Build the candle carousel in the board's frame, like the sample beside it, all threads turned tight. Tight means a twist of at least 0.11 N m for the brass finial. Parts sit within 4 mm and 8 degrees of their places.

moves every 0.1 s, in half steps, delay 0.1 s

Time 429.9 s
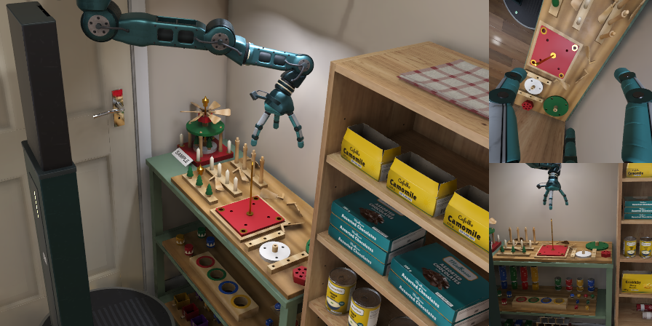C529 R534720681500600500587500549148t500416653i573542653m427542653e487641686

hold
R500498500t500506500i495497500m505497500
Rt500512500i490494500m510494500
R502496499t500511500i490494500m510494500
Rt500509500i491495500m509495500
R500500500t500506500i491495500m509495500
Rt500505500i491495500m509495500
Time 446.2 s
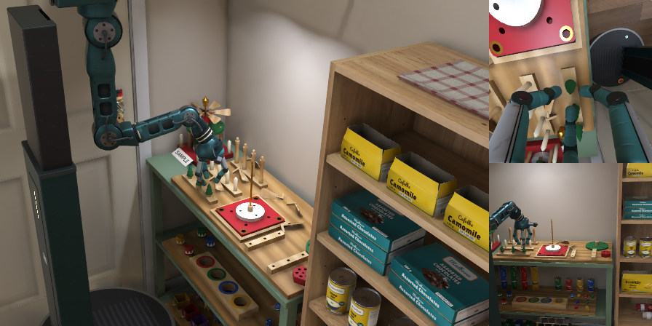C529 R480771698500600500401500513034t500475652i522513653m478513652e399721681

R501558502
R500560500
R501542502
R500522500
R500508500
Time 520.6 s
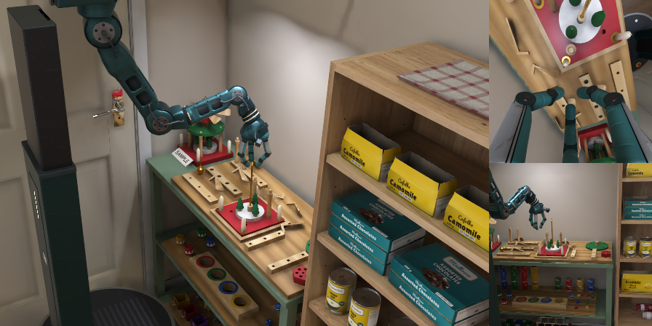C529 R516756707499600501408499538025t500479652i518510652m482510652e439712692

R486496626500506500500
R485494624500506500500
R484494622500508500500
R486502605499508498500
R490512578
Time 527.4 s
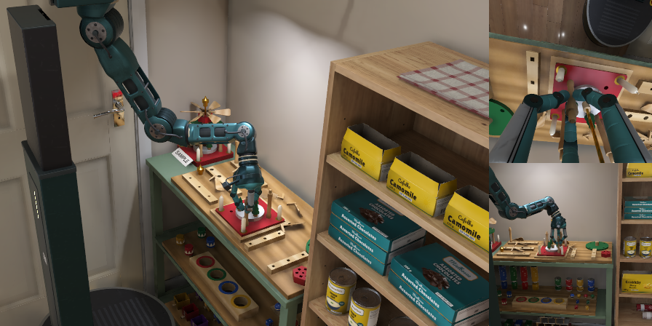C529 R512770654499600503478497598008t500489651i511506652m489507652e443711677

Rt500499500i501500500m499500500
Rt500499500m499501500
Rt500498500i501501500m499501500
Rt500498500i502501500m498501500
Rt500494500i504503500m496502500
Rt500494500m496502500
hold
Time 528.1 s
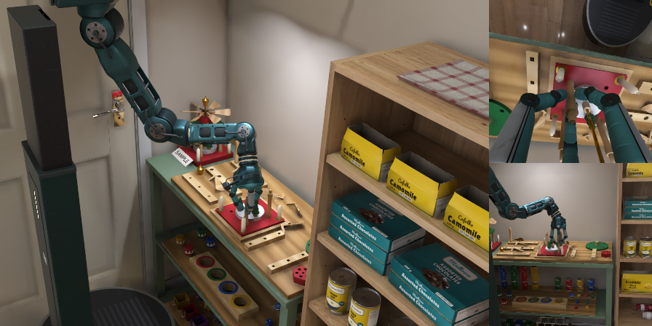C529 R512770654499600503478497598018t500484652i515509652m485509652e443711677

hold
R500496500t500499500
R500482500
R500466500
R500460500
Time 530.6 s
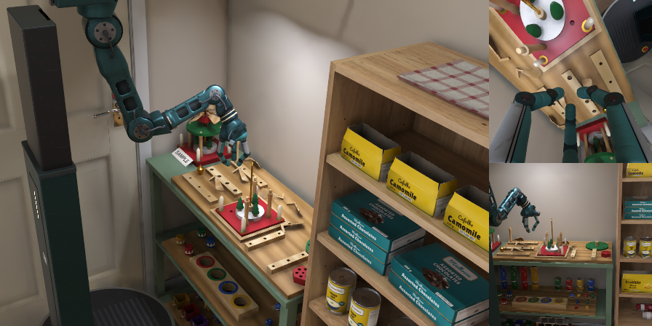C529 R500756707504600504413501549025t500479652i518510652m482510652e424718689

R510496627496450502500
R509498625496448502500
R509498625498448501500
R510500624498448501500
R510502620499450503500
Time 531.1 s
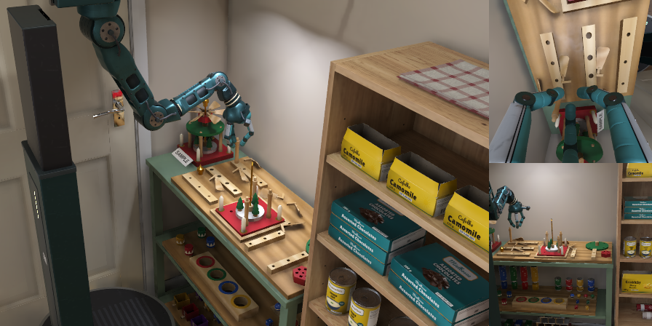C529 R502755741502600501400502506025t500479652i518510652m482510652e431713702

R506506595499460503500
R504510566500472500500
R504508532500484500500
R502502508
hold
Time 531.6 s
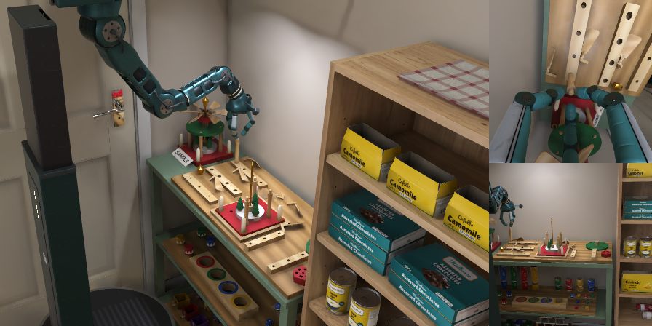C529 R504757759500600499402500478025t500479652i518510652m482510652e437707712

hold
hold
R500502500
R500512500
R499532498
R499550498
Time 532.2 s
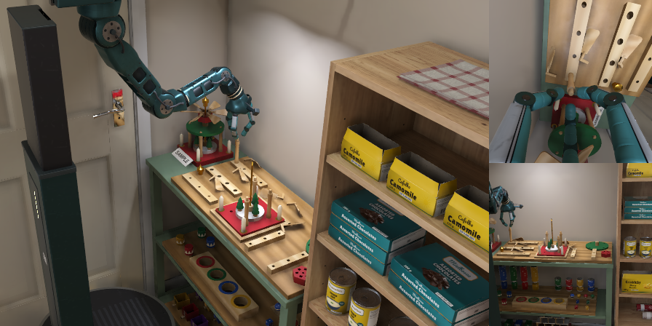C529 R503758759500600500402500478025t500479652i518510652m482510652e437707712

R500558500
R500550500t500504500i496498500m503498500
R500536500502500499500
R500520500i496498500m503498500
R500508500t500504500i496498500m504498500
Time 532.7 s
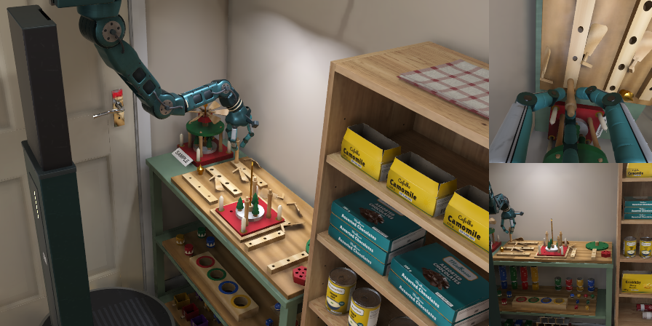C529 R503770759500600500402500478019t500482652i516509652m484509652e437708712

Ri496498500
Rt500504500i496498500m504498500
Rt500504500i496498500m504498500
Rt500501500i497498499m502499499
Rt500505497i491495495m508495495
R500492500t500510494i485492490m514492491
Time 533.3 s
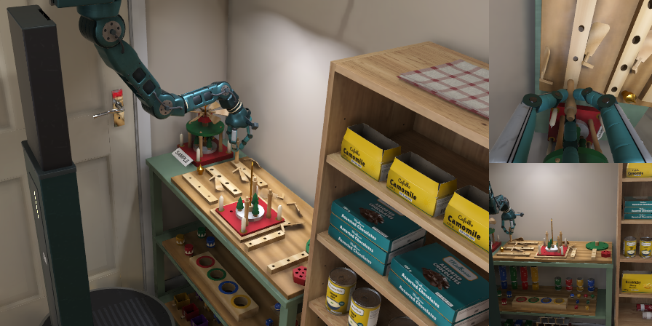C529 R503771759500600500402500478011t500487653i512507653m488507653e437708712

R500476500t500512493i484491489m515491490
R499464489501508502500t500511494i485491490
R498462467502518504500
R497470436504534503500
R494484401505550504500
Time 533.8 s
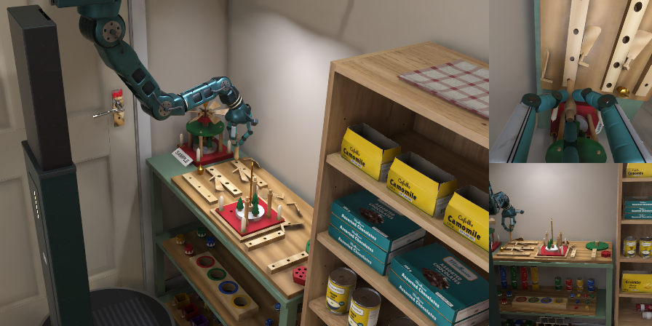C529 R503765756499600501401499484008t500488651i510506652m489506651e436709710

R492496379504558507500
R492502372503560505500
R492502372499558503500
R492500372496556500500
R493498374494552501500
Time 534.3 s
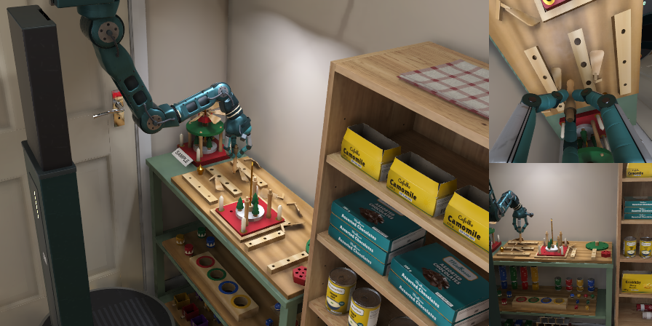C529 R502763727497600506406496533008t500488651i510506652m489506651e430715697

R493498374491548500500
R492496372491546500500
R492496372493546499500
R494498380495542498500
R495500394497536499500
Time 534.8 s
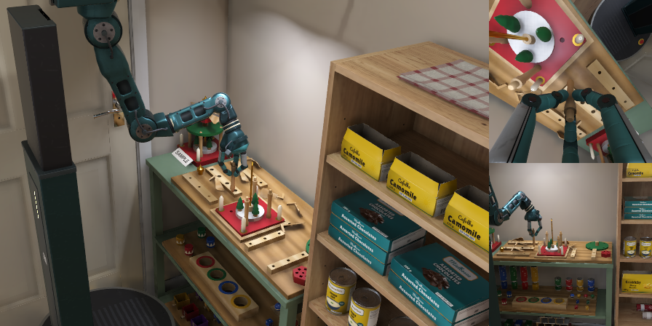C529 R500762693499600501429499570008t500488651i510506652m489506651e426717688

R495502419498526501500
R498506446498516501500
R500508470497508499500
R500508487499504498500
R497508495
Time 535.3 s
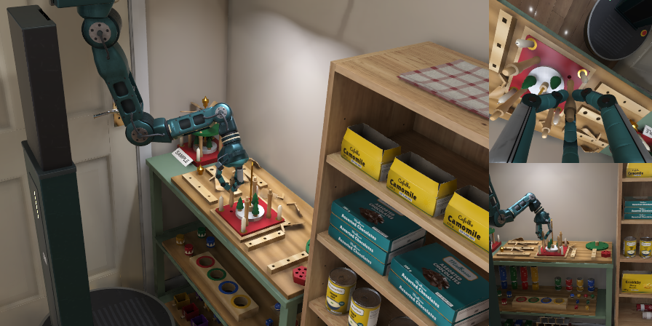C529 R500763674500600500446500584008t500488651i510506652m489506651e425718683

hold
hold
hold
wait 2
R503506501
R502514499
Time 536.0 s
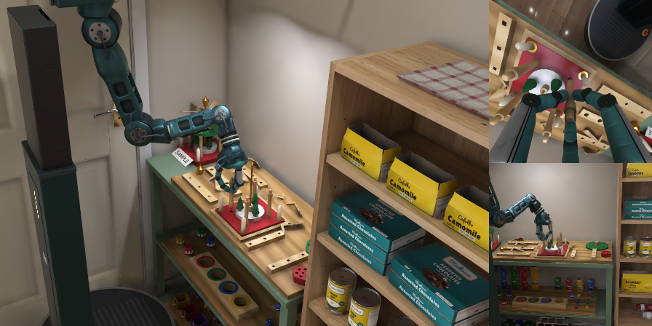C529 R499764673500600500446500584008t500488651i510506652m489506651e425718683

R502524499
R500530500
R500522500
hold
R500502500
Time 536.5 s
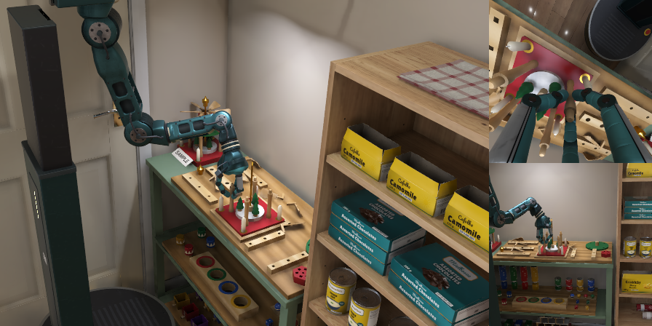C529 R500770673500600500446500584008t500488651i510506652m489506651e425718683

Ri486491491
Ri486491491m513491491
Ri486491491m513491492
R500500500t500508496i489493494m510493494
Rt500503499i496498498m504498498
Rt500499500i501500500m499500500
Rt500499500
Rt500498500i501501500m499501500
Rt500498500i502501500m498501500
Rt500496500i504502500m497502500
hold
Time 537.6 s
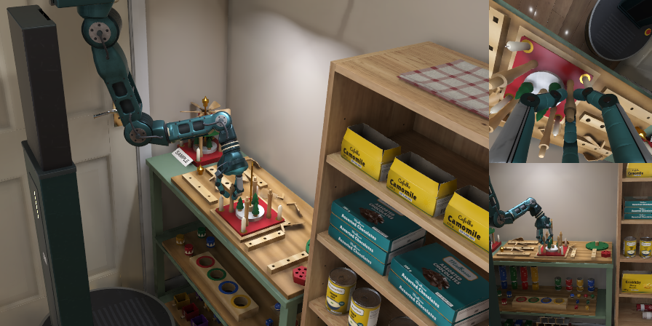C529 R500770673500600500446500584013t500485652i513507652m487508652e424718683

Ri503502500m497502500
Rt500498500i502501500
R500496500i502501500
R500482500
R500466500t500499501m499500501
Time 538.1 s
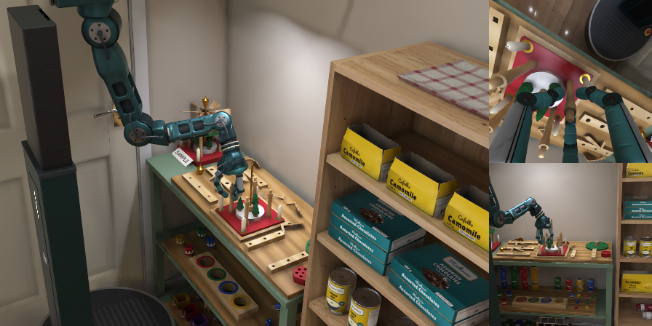C529 R499770673500600500446500584022t500481652i517510652m483510652e424718683

R500458500
R500458500
R500466500
R500474500
R500478500
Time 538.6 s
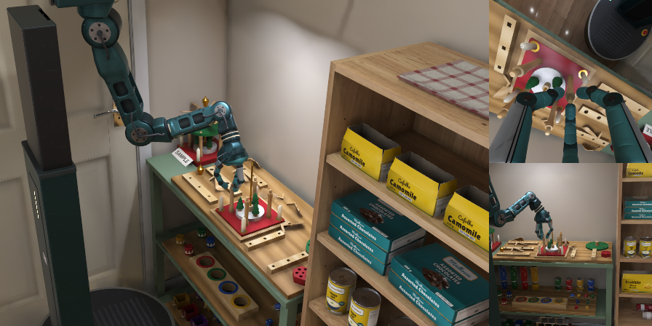C529 R499760673500600500446500584024t500480653i517510652m482510653e426718683

R498476501t500498500i502501501m498501500
R484478504t500494500i505503501m495503500
R466480509i505503500
R444490514499500498500
R427496521499498498500
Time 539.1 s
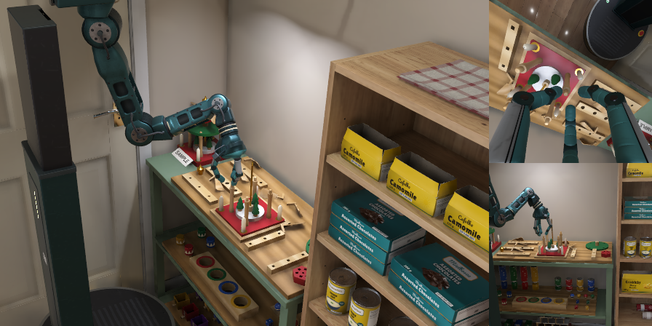C529 R496754674500600500446500584033t500475653i521512653m479512653e424718683

R404500529
R391498534
R383496536
R388494536501502502500
R409494529
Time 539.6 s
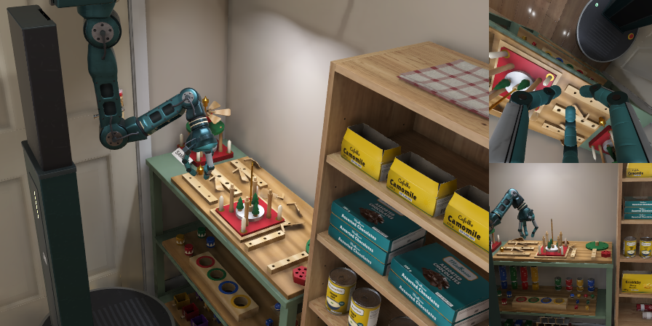C529 R471753681502600500446501584036t500474653i523513652m478513653e402721681

R436496521
R467500511
R488502504
hold
hold
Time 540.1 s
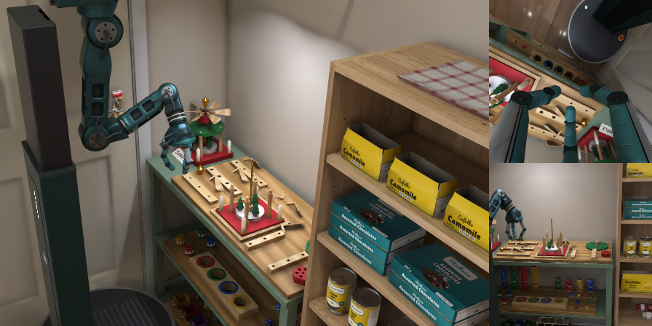C529 R457753686501600500446501584036t500474653i523513652m478513653e390720677

hold
B500500497
B500500490
B500500482
B500500475
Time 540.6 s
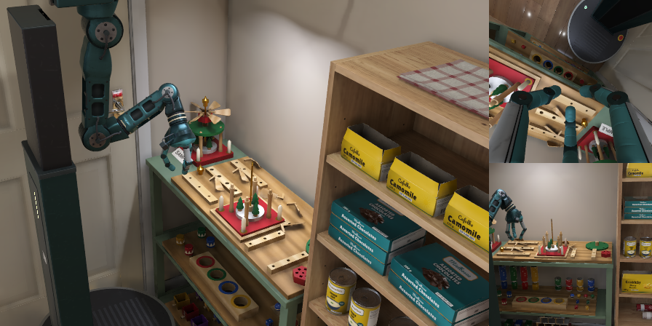C529 R457753685501600500447500585036t500474653i523513652m477513653e391720677

B500500468
B500500461
R500498500501502502500 B500500455
B500500449
R502500499 B500500444
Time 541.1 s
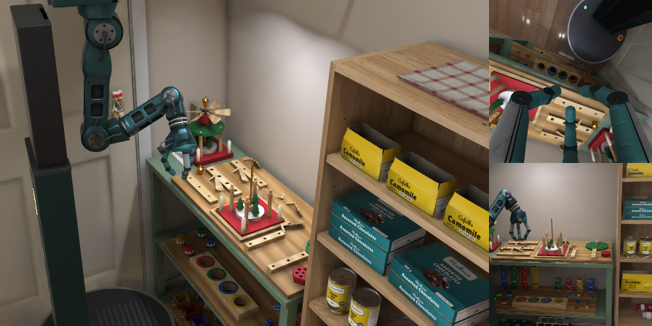C529 R458752676500600500458500591036t500474653i523513652m477513653e392720676

B500500438
R499500498 B500500433
B500500428
B500500424
B500500421
